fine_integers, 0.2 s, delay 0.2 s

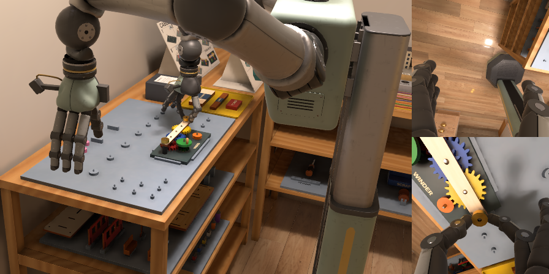R 418 -374 81, 0 0 -100, 86 -52 0, 20, tips 0 -21 145, 23 89 139, 0 17 146, -23 92 138. L 447 391 326, 0 0 -100, 0 -100 0, 126, tips 0 76 145, 23 -74 147, 0 -74 147, -23 -74 147. Base. Camera 48 1258 806, 16 -89 -43, -98 -21 6
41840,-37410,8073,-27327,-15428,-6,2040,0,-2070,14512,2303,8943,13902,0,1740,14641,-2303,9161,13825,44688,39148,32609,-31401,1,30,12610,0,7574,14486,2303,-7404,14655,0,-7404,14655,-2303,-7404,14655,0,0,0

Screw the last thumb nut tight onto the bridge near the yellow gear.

41911,-37368,8078,-23711,-20623,-7,2358,0,-2263,14536,2303,8973,13893,0,1836,14637,-2303,9108,13892,44702,39141,32613,-31407,2,46,12610,0,7574,14486,2303,-7404,14656,0,-7404,14655,-2303,-7404,14655,2,-9,-3
